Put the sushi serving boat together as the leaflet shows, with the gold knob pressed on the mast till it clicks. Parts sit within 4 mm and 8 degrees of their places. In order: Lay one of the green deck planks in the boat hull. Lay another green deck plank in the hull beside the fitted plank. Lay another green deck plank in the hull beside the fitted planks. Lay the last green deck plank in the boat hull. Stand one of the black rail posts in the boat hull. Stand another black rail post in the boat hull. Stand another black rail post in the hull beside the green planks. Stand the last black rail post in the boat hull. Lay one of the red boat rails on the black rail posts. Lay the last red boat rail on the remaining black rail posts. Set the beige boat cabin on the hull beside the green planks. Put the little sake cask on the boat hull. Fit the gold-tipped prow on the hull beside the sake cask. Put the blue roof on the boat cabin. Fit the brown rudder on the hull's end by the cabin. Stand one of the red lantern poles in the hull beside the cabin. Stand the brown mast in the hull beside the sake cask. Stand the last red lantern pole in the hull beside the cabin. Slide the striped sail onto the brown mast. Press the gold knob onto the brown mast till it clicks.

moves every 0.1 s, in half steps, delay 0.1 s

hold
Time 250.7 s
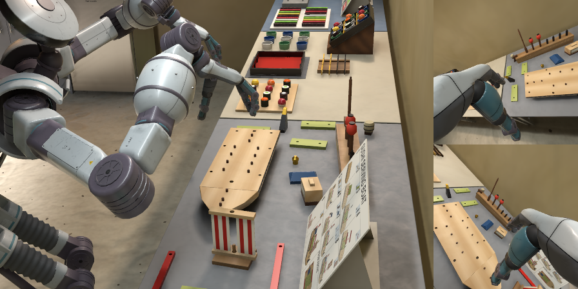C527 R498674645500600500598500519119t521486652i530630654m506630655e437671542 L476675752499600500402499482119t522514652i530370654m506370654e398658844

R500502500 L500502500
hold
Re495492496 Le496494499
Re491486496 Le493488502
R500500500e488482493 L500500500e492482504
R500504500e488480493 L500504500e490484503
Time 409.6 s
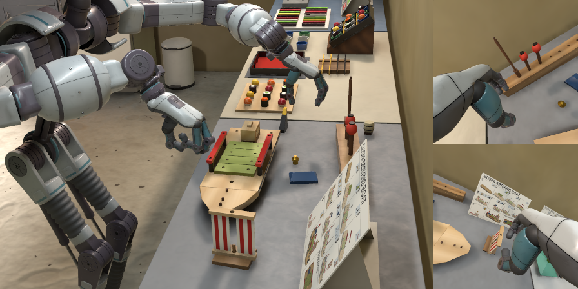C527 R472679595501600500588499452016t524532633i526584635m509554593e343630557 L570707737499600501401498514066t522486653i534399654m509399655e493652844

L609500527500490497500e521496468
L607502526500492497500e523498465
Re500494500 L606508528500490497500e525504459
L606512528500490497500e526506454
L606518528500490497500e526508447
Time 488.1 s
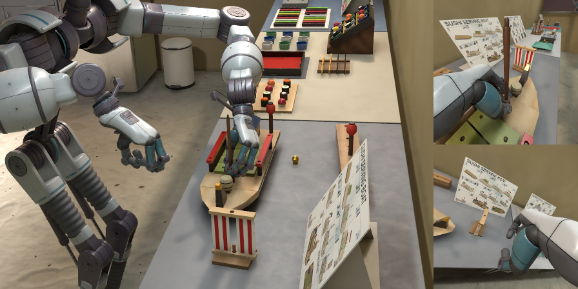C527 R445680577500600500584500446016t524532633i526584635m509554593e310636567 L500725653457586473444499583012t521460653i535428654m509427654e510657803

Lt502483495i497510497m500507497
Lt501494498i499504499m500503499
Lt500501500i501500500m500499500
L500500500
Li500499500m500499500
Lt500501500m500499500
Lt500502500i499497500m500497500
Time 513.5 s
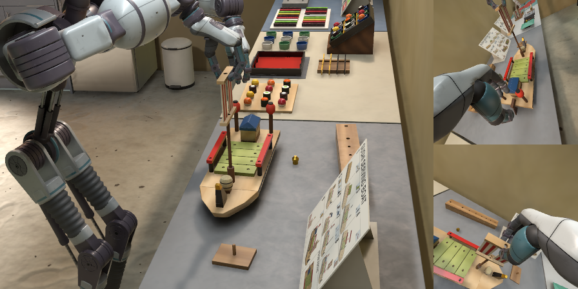C527 R499648652501600503596500473015t522538653i533574655m510574653e399602568 L510689757499600498467502595046t521475653i533409655m509408655e451633882

hold
hold
hold
hold
R500494500
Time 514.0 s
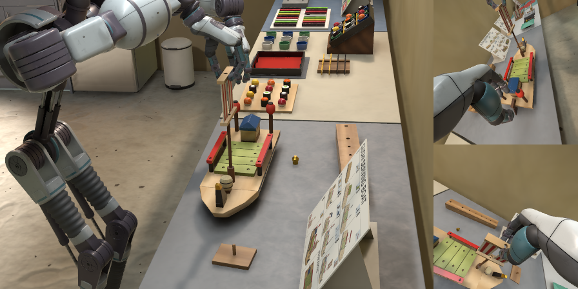C527 R499648652500600503596500473015t522538653i533574655m510574653e399603568 L510689757499600498467502595046t521475653i533409655m509408655e451633882

R500486500
R500482500
R500486500
R500490500
R500494500
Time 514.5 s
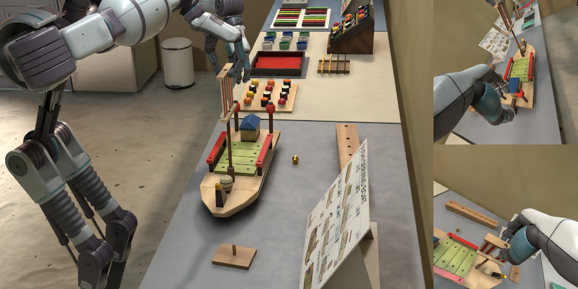C527 R499645652500600503596500473015t522538653i533574655m510574653e399602568 L510689757499600498467502595046t521475653i533409655m509408655e450633882

hold
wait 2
R502500501502500501500
R502502501502498504500
R502506501502498504500
R502510501
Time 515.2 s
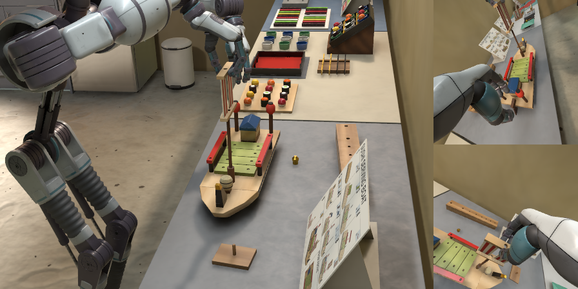C527 R499645652499600503596502474015t522538653i533574655m510574653e399602568 L510689757499600498467502595046t521475653i533409655m509408655e450633882

R500512500502500501500
R500514500
R500514500
R500512500t503525492m499491497
R500512500
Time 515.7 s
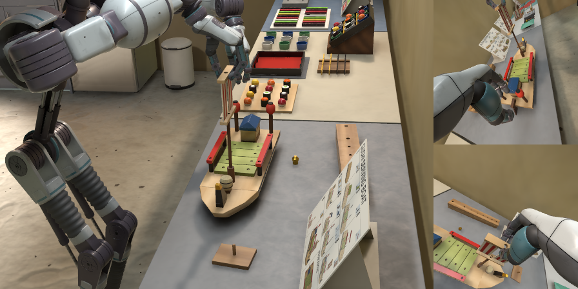C527 R499648652498600504597503474015t522538653i533574655m510574653e400604568 L510689757499600498467502595046t521475653i533409655m509408655e450633882

R500512500
R500510500
R500506500
hold
hold
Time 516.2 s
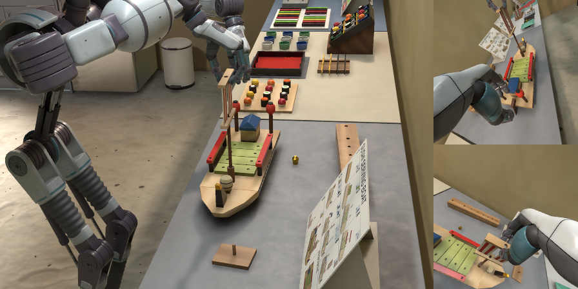C527 R499651652498600504597503474015t521538653i533574655m509575654e400605568 L510689757499600498467502595046t521475653i533409655m509408655e450633882

R500500500
R500512500
R500528500e502504501
R498544499498502499500
R498552499
R498558499497502500500
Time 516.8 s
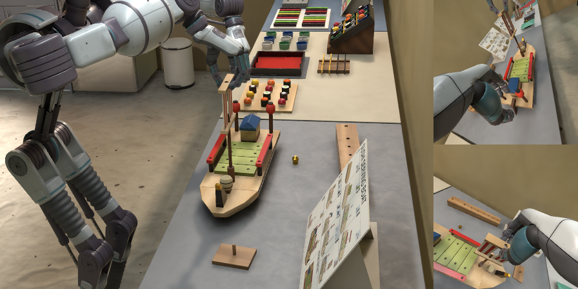C527 R499656652498600504596503474015t521538653i533574655m509575654e400606567 L510689757499600498467502595046t521475653i533409655m509408655e450633882

R500560500497500500500
R500558500497500500500
R499556502
R499544502498502499500e506514499
R499532502e503506500
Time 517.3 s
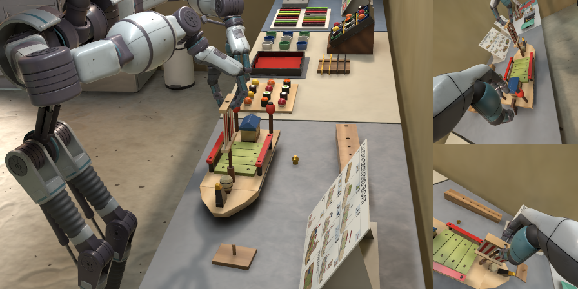C527 R499671652498600502596502473015t521538653i533574655m509575654e402613567 L510689757499600498467502595046t521475653i533409655m509408655e450633882

R500518500498500499500
R500510500
hold
R500502500
Rt505525492m499490496
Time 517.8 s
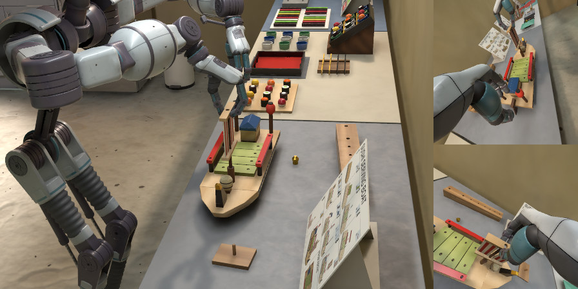C527 R499676652499600501596502472015t521538653i533574655m509575654e403614567 L510689757499600498467502595046t521475653i533409655m509408655e450633882

hold
hold
R500500500
R500504500500502500500
R502508501
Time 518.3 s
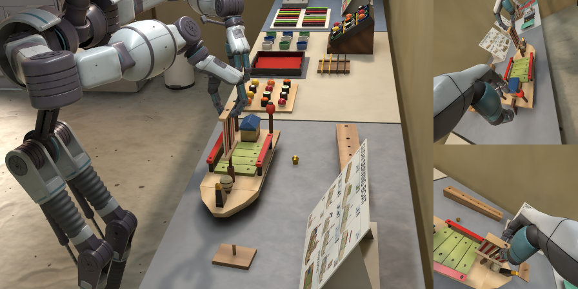C527 R499676652499600501596501472015t522538653i533574655m509574654e403614567 L510689757499600498467502595046t521475653i533409655m509408655e450633882

R502510501
R500510500
R500512500
R500512500
R500512500
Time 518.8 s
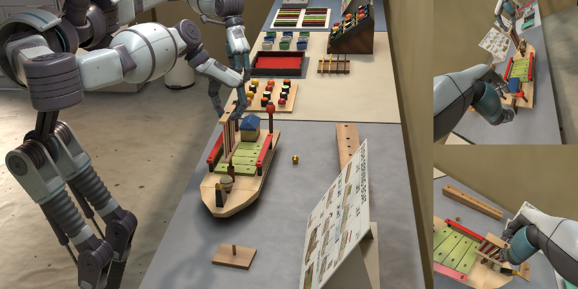C527 R499678652499600501596502472015t522538653i533574655m509574654e403616567 L510689757499600498467502595046t521475653i533409655m509408655e450633882

R500512500
R500512500
R500512500
R500512500
R500512500
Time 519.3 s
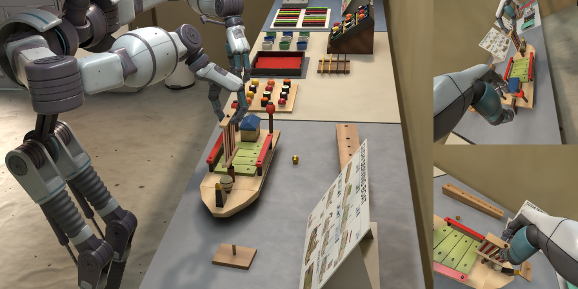C527 R499682652499600501596502472015t522538653i533574655m509574654e404617567 L510689757499600498467502595046t521475653i533409655m509408655e450633882

R500512500
R500512500
R500512500
R500512500
R500512500t503525492i498485495
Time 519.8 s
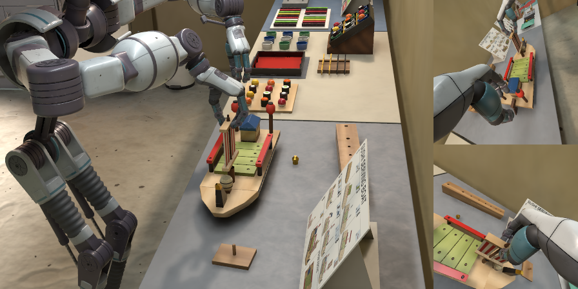C527 R499685652499600501596502472015t522538653i533574655m509574654e404619567 L510689757499600498467502595046t521475653i533409655m509408655e450633882

R500512500
R500512500
R500512500
R500512500
R500512500
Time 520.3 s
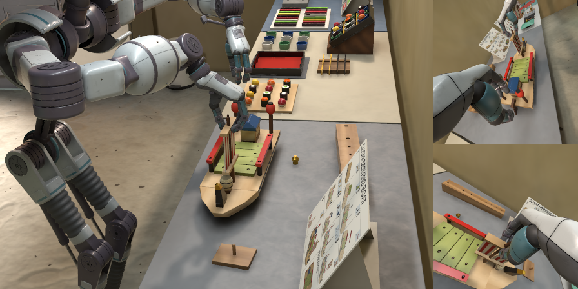C527 R499688652499600501596502472015t522538653i533574655m509575654e404621566 L510689757499600498467502595046t521475653i533409655m509408655e450633882

R500512500
R500510500
R500500500
hold
hold
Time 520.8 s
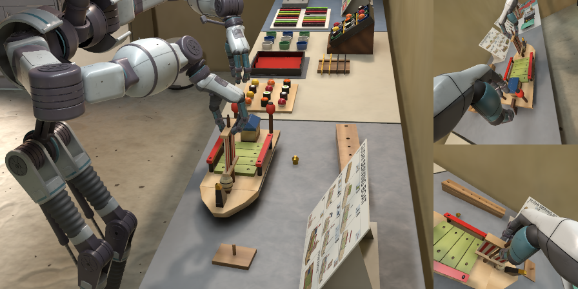C527 R499689653499600501596501472015t522538653i533574655m509575654e404622566 L510689757499600498467502595046t521475653i533409655m509408655e450633882

hold
hold
hold
R498500499t502514496i499492497m499494497 L508500489500496500500
Rt500501500i500499500m500499500 L519500477500492500500
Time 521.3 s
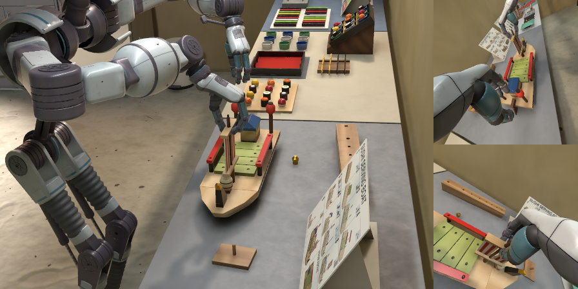C527 R499689652499600501596501472015t522538653i533574655m509575654e404622566 L510689757499600498467502595046t521475653i533409655m509408655e450633882

Rt500499500i500501500m500501500 L531500461500488500500
L539500450500484500500
R502500501t500500499i500501500m500501500 L550500435500480500500
R500498500i500501500m500501500 L560500425501476498500
Rt500497500i500504500m500505500 L563500417501472498500e588498433
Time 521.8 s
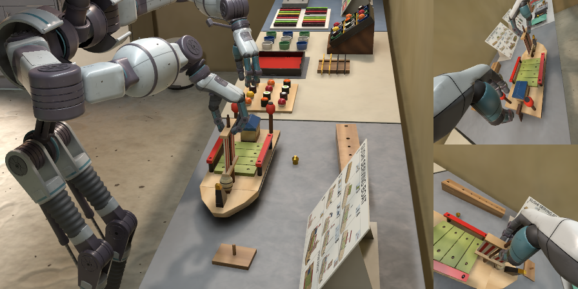C527 R499689652499600501596501472020t521535653i534576655m509576654e404622566 L519689747498600498456501590046t521476653i533409655m509408655e463633875

R501496498t500493500i500510499m500509499 L565502414501472498500e588496428
R500486500t500493500m500508500 L565506414501472498500e584498423
R500470500t500496500i500506500 L566510417500472497500e577502418
R500450500t500500501 L563522420500472497500e573508414
R498434499t500501500 L559536422501472498500e568514414
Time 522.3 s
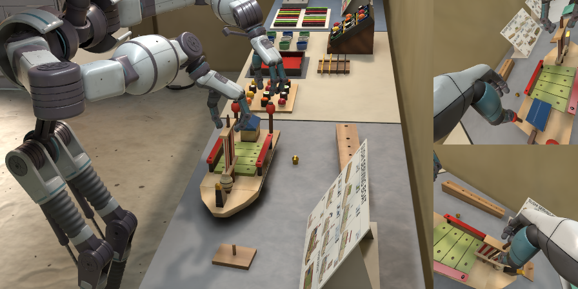C527 R499686652499600501596501472036t521529653i534586654m509586654e404620566 L536690725498600499436500576046t521476653i533409655m509408655e485633855

R487424483500502500500t500501500 L556554427501472498500e560522418
R474422464500504500500 L551564433501472496500e550528425
R452444440500506500500 L540580445501472496500e541538431
R435466423500508500500 L530590455501472496500e532540439
R427484414499510502500 L521598468501472498500
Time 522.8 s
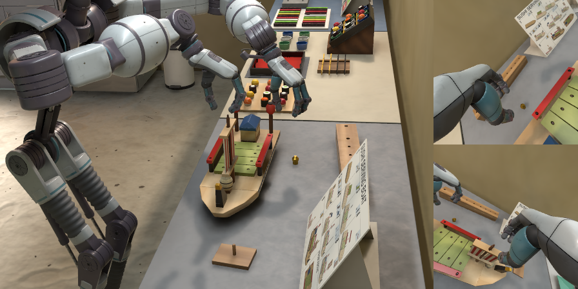C527 R494669646499600501595501469036t521530653i534586655m509586654e394613564 L550705708498600499419499558046t521476653i533409655m509408655e500639834

R428490412499508502500 L515596479501474498500
R431496415499508502500 L510592490501476498500
R433498416500508500500e382526488 L505578496500480497500
R440498426500508500500e393520494 L500554500500488497500
R447498437499506502500 L497534500501494498500
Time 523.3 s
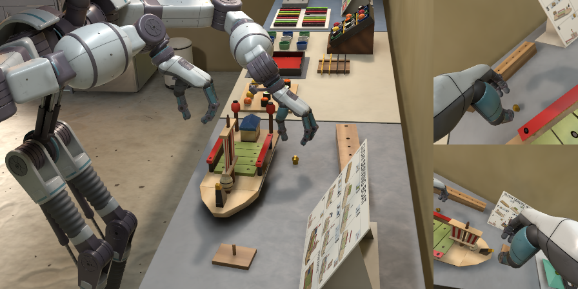C527 R476666623499600500592501462036t521530653i534586655m509586654e363619557 L553728702498600500408499539046t521476653i533409655m509408655e504651824

R463500456499504502500 L500518500
R478502472 L500514500
R491502486499502502500 L502506501
R496500492
R497500498
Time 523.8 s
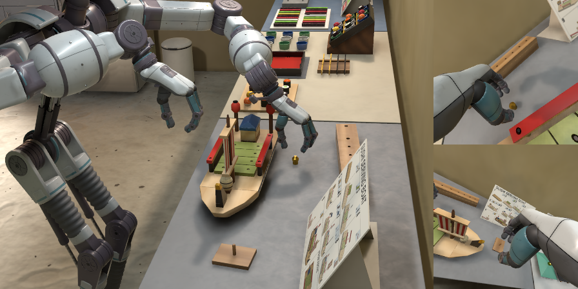C527 R467666613499600500591501459036t521530653i534586655m509586654e348623557 L553733702499600500407499536046t521476653i533409655m509408655e504654822

R497500498 L500500500
R498500499
hold
hold
L502508501t500498500i500502500m501502500
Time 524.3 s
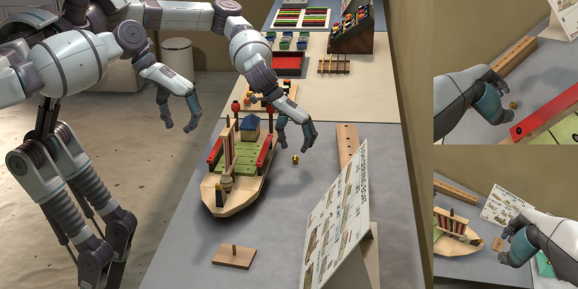C527 R466666612499600500591501459036t521530653i534586655m509586654e347623557 L553733702499600500407499536046t521476653i533409655m509408655e504654822

L503516500t500495500i500505500m501505500
L501526498m500505500e502508494
L500532500t500496500i500505500m500506500e502510494
L500536500t500496500i500505500m500506500e499514494
L500536500i500505500m500506500e499516494
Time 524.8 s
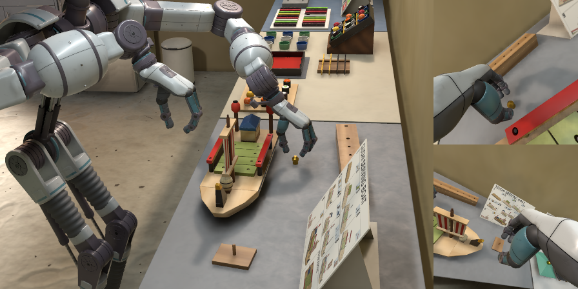C527 R466666612499600500591501459036t521530653i534586655m509586654e347623557 L553738702499600500407499536036t521471653i533414655m509414655e504655822

L500528500t500496500i500505500m500506500
L499524502t500496500i500505500m500506500
Lt500496500i500505500m500506500
L500504500t500496500i500505500m500506500
Lt500496500i500505500m500506500
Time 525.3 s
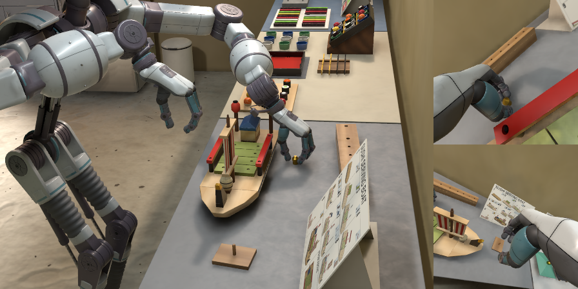C527 R467666612499600500591501459036t521530653i534586655m509586654e347623557 L553744702499600500407499536021t521465653i533423655m509424655e504659821

Lt500495500i500505500m500506500
Lt500501500i500506500m500501499
Lt500493498i500503499m499504498
Lt502480494i499507497m499509495
Lt503475492i498508496m499511495
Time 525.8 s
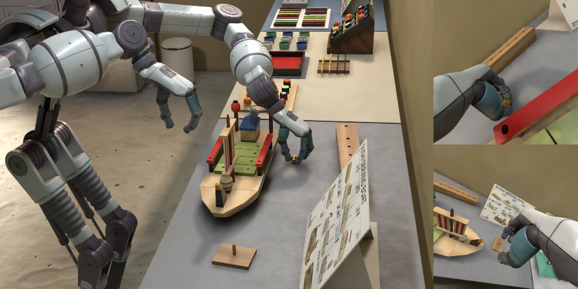C527 R466666612499600500591501459036t521530653i534586655m509586654e347623557 L553744702499600500407499536015t521464654i534428655m509428655e504659821

Li498509496
Lt502478493i498510496m499511495
hold
hold
L500486500
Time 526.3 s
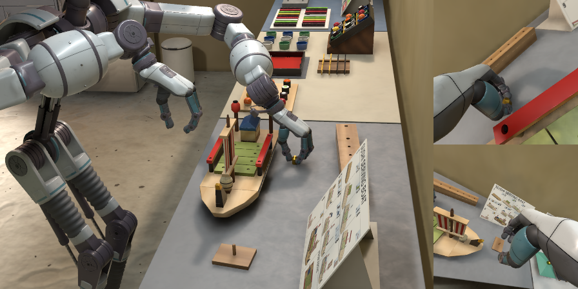C527 R467666612499600500591501459036t521530653i534586655m509586654e347623557 L553744702499600500407499536012t522461653i534428654m509429654e504659821

L500468500500502500500
L500444500500508500500
L498428499500516500500e500458517
L497408498500520500500t502477493i498511496m499512495e500446520
L498396496500522500500e499442522
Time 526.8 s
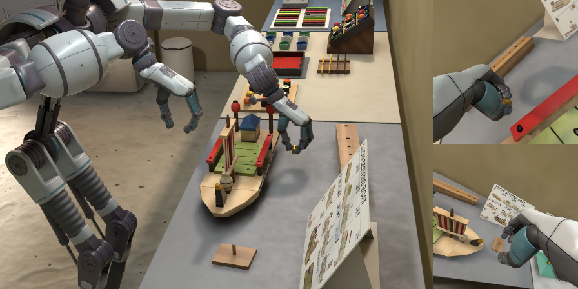C527 R467666612499600500591501459036t521530653i534586655m509586654e347623557 L553732702499600500410499543012t522461653i534428654m509429654e504654823

L495390494502524501500t502474491i497513495m499514494e500446517
L494386491500526500500t503472490i497514495m500515493e498444516
L490386490499526502500t503470489i497515495m500516492e498446513
L487386488499526502500e499448509
L482390484500524503500e502452501
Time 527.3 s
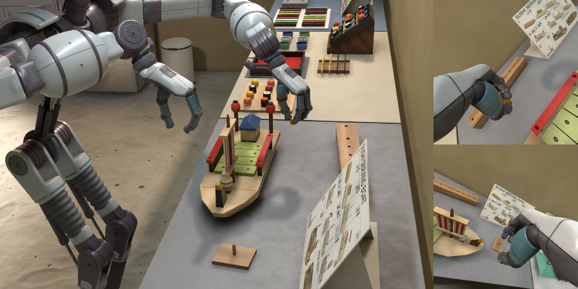C527 R467666612499600500591501459036t521530653i534586655m509586654e347623557 L551703700500600500421500562011t522460653i534429654m510429655e503639828

L478390479500524503500e502452497
L473392473502526501500e504454491
L466396465500526500500e506456485
L456406458499524502500e510462473
L447416451499524502500e512466467
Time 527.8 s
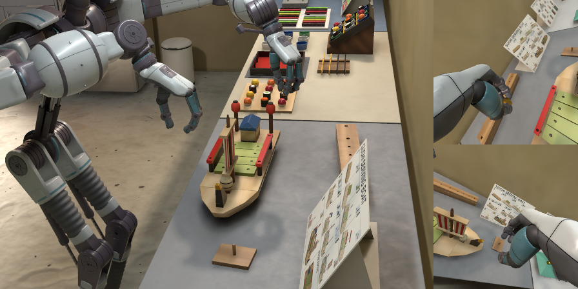C527 R467666612499600500591501459036t521530653i534586655m509586654e347623557 L544676694500600500437500578011t522461653i534429654m510429655e504627827

L436430441500526500500e515470459
L427450434502526501500e518476451
L420470427500524503500t502472490i497512495m498514493e519482447
L418488423499524502500t502475492i497511496m498513494e519488440
L417500424499524502500t502478493i497510496m499512495
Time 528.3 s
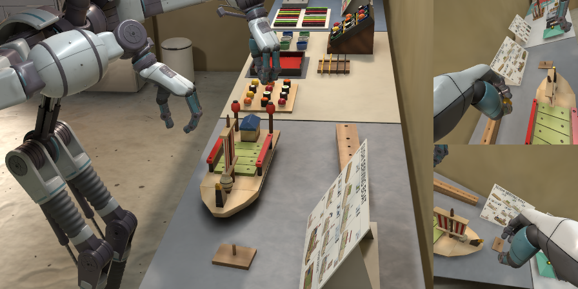C527 R467666612499600500591501459036t521530653i534586655m509586654e347623557 L526662677499600500456499590011t522461653i534429654m509429655e508620816

L417504424500526500500t502477492m499512494
L417508424500526500500
L420514427499524502500t502479493e516504430
L430524439499520502500t502477492e512506442
L445530453499518502500e509512454
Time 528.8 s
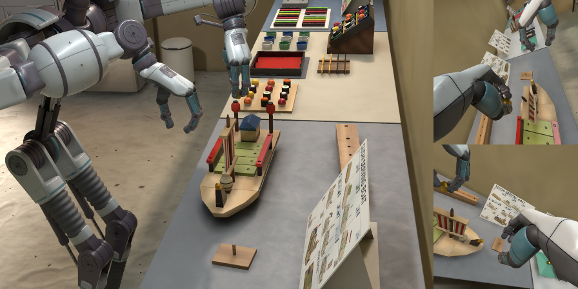C527 R467666612499600500591501459036t521530653i534586655m509586654e347623557 L505664658499600501477499597011t522461653i534429654m509429655e513620798

L468532472497512500500
L488528489498506499500
L497522500500502500500
L500510500t501479493m499511495
L500504500499500502500
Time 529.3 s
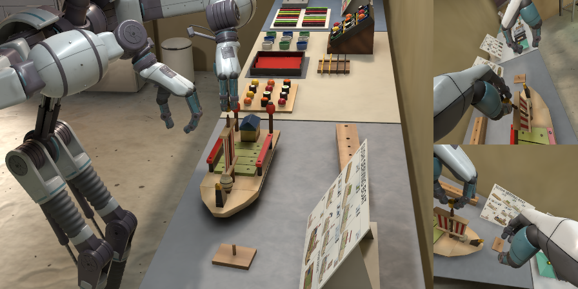C527 R467666612499600500591501459036t521530653i534586655m509586654e347623557 L499671653500600500484500599011t522460653i534428655m509429655e514623791

L500502500
hold
hold
L500502500
L500504500497500498500
L497508500494500495500
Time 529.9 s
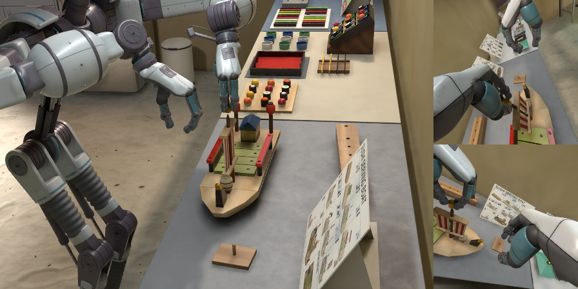C527 R467666612499600500591501459036t521530653i534586655m509586654e347623557 L499672653499600500484500599011t522460653i534428654m508429655e514624791

L497510500
L499512502
L500512500
L500514500
L500512500
